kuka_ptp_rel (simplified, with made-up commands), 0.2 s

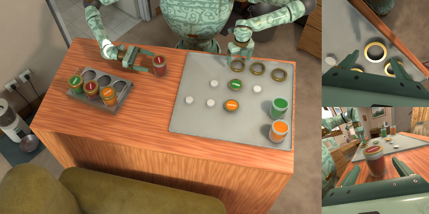R joints 93 65 -101 102 -17 56 -123, 492 -158 74, 5 99 -14, 100 -5 1, 93. L joints 129 65 -114 131 129 -100 123, 396 270 54, 0 0 -100, -47 88 0, 92. Torso joints 236. Base. Camera 1493 249 1297, -51 -20 -84, -23 97 -9

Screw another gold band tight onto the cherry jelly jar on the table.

R: PTP_REL {A1 0.00, A2 0.07, A3 0.01, A4 0.08, A5 -0.01, A6 -0.01, A7 0.00}
L: PTP_REL {A1 -2.70, A2 0.01, A3 -0.51, A4 0.43, A5 -3.81, A6 2.15, A7 -0.23}
